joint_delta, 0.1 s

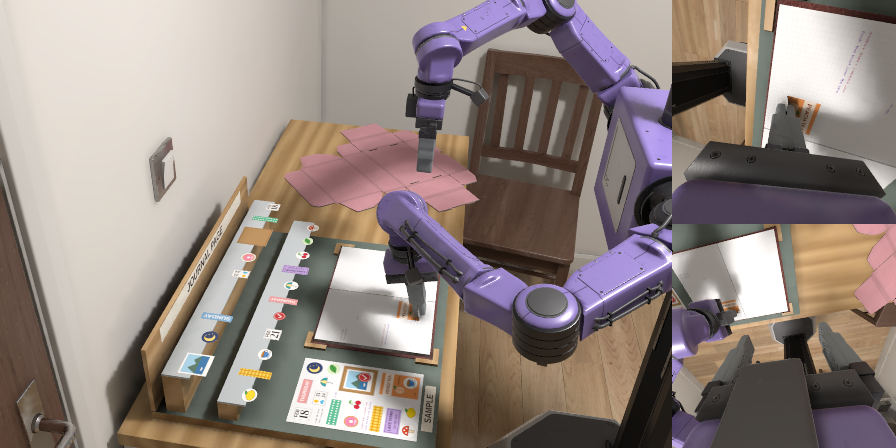R joints 136 7 60 78 108 101 -156, 489 10 276, 0 0 -100, 0 -100 0, 94. L joints 73 46 103 99 45 125 99, 470 190 44, -22 1 -97, 97 0 -22, 0. Torso joints 726. Base. Camera 455 1256 919, 14 -82 -55, -98 -18 2

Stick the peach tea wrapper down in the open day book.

R498499499497500501497500 L495495497493497494502499 B500500500
